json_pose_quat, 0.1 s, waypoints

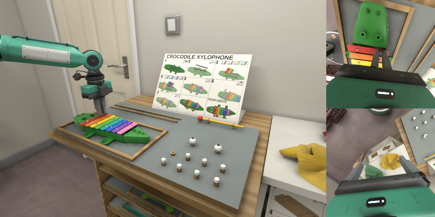R 576 -154 281, 0 0 -100, 10 100 0, 110. L 439 575 67, 1 0 -100, 96 29 1, 10. Base. Camera 197 -109 336, 60 72 -36, 76 -65 -4
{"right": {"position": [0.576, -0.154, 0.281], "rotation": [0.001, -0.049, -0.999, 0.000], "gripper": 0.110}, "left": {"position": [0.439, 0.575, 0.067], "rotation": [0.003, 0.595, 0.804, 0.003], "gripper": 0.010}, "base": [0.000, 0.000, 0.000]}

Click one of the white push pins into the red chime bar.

{"right": {"position": [0.577, -0.154, 0.281], "rotation": [0.001, -0.046, -0.999, 0.001]}, "left": {"position": [0.438, 0.575, 0.067], "rotation": [0.003, 0.594, 0.804, 0.001], "gripper": 0.020}}
